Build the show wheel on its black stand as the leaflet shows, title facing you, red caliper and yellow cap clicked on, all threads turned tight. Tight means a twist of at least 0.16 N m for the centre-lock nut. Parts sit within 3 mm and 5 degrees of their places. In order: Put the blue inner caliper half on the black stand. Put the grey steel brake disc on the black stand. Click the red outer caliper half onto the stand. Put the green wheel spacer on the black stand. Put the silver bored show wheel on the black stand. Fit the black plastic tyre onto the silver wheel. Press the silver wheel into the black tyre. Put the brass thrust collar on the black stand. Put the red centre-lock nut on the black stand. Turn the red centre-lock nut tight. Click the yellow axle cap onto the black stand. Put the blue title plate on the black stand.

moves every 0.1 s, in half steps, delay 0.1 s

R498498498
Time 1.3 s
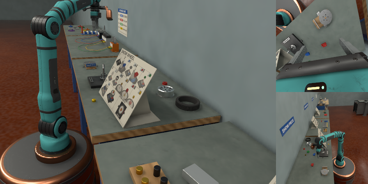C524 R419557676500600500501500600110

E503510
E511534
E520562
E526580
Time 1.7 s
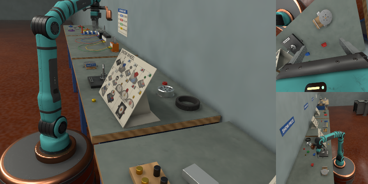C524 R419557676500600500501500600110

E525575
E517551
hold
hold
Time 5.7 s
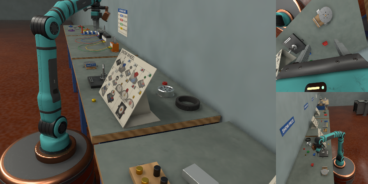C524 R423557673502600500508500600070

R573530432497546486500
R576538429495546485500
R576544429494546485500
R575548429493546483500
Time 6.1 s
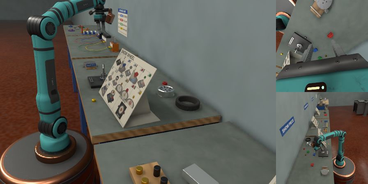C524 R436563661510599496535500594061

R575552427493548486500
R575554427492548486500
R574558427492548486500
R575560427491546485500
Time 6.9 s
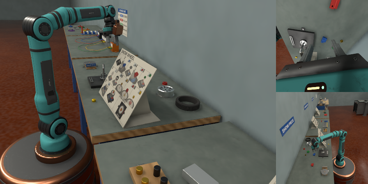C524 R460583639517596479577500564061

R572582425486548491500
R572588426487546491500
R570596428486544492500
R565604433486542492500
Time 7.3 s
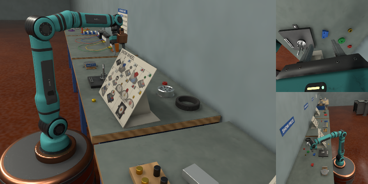C524 R471595629515594470590500544061

R556612440487538494500
R546614447489534496500
R533604462492524498500
R519584476494514498500
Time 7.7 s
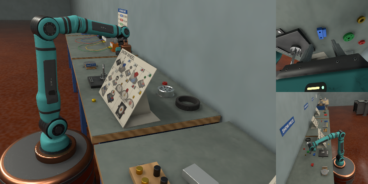C524 R480613619510591461597500524061

R507552487
hold
hold
hold
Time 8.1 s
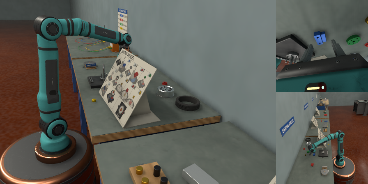C524 R482622617509591458598500520061

hold
hold
hold
R498496498
R498494498
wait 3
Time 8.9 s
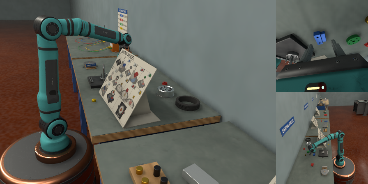C524 R482622617509591459598500521061

hold
R494518501
R492538500500502500500
R492550500
R494548499
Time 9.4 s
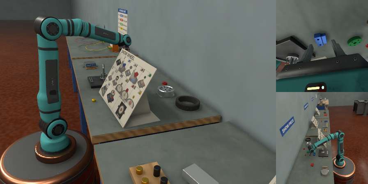C524 R481625617509591458598500520061

R496532499
R498516500
hold
R498500498502500500466
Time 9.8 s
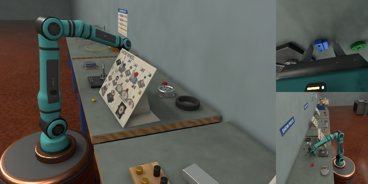C524 R481631618508591458598500520061

hold
hold
hold
R498496498
R498480498
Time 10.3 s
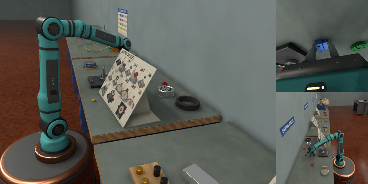C524 R481631618508591459598500520038

R498464498
R498450500
R498446500
R498458500
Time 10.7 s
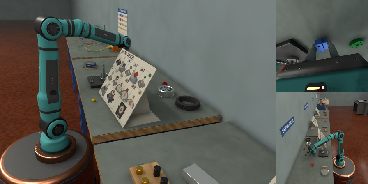C524 R481626617508591459598500520038

hold
hold
hold
hold
R490468488500488500500
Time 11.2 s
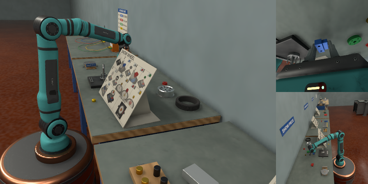C524 R481622618508591459598500520038

R482438476500472500500
R470412459500452498500
R460404446500438498500
R453410438499428497500
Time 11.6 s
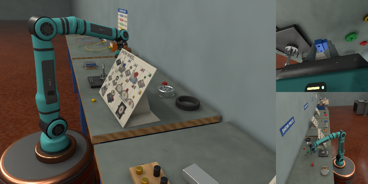C524 R477611613517591462592500540038

R450416435499424497500
R448428434498422499500
R448434436501420498500
R447444436500420500500
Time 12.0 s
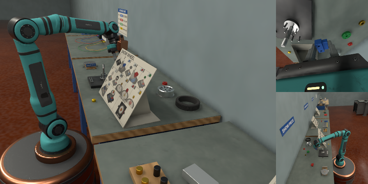C524 R471600604530591470571500571038

R447450438501420499500
R446460438500422500500
R446468439502422499500
R444482439499422498500
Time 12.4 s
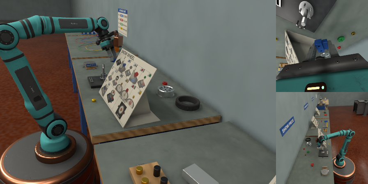C524 R461593593540591489528500596038

R444498439501422498500
R443526441500422498500
R446554446500426500500
R456584456500440500500
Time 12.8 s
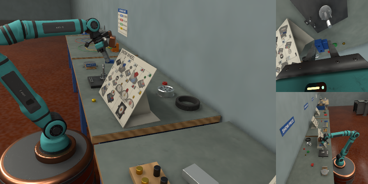C524 R453595583541591507486499599038

R468604469500458500500
R481600483500476498500
R490582493
R495550496
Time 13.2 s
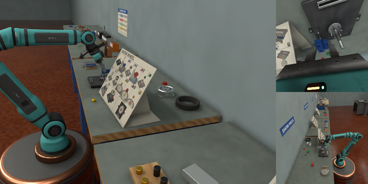C524 R449609579540591515468499595038

R498526499500498500500
hold
hold
hold
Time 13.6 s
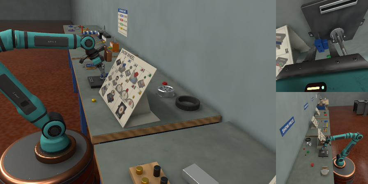C524 R449614579540591515466499594038

hold
hold
hold
R501498503
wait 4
R497502501
R497506503
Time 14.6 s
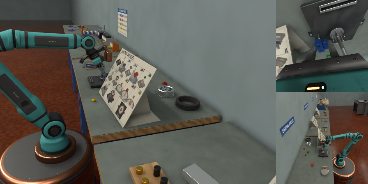C524 R449614579540591515466499594038

R496510505
R496512505
R497516503498502499500
R497522501
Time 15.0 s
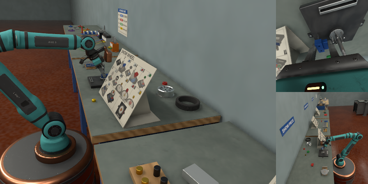C524 R448616580540591515466499594038

R500530500
R500540500500500500500
R500542500
R500540500
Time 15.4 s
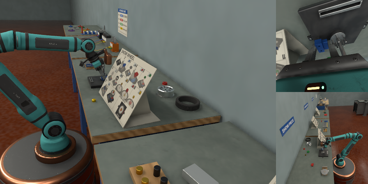C524 R448620580540591514467500594038

R500528500
hold
hold
hold
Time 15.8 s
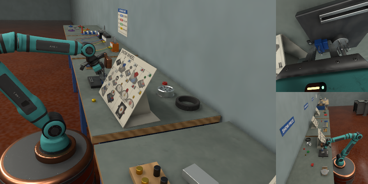C524 R448626580540591514467500594038

R499502502500500500510
R499502502500500500503
R499496502
R499470504
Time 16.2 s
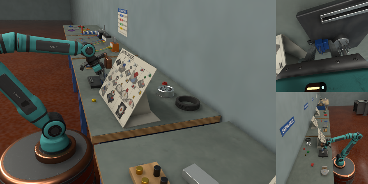C524 R448626579540591514467500594041

R499434502
R497398501
R497378503500498500500
R494366511499496502500
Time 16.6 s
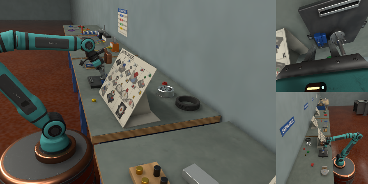C524 R448616580540591514467500594041

R491362520499492504540
R485364535497488508540
R479370550496482511540
R469382569494476515540
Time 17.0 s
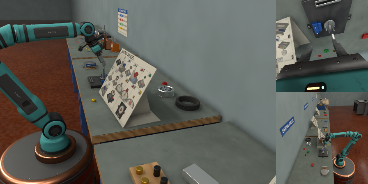C524 R447594583537592515463500593079

R461398588491470516523
R454420602489464519500
R450444612487460521500
R447466617485458522500
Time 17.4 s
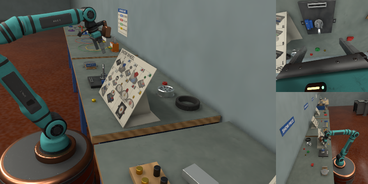C524 R441578596527595516448500586110

R446486620486456522500
R445502619485456521500
R444514618483456520500
R444524618482456519500
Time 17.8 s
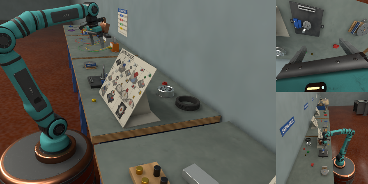C524 R433576615513598512430501571110

R446532617481456518500
R446540616480456517500
R446546615480458513500
R445552614479458511500
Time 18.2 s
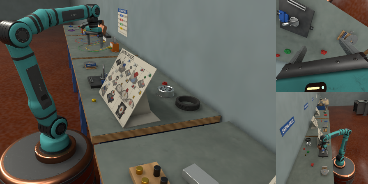C524 R425580633502600503415500552110

R448558615478458510500
R449562613477456512500
R450568612476456510500
R452572610477458508500
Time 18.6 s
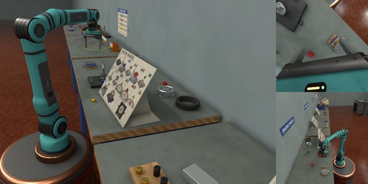C524 R417589652498599490405501530110

R454574609477458507500
R455576604476460503500
R456580602478460502500
R458584599478462500500
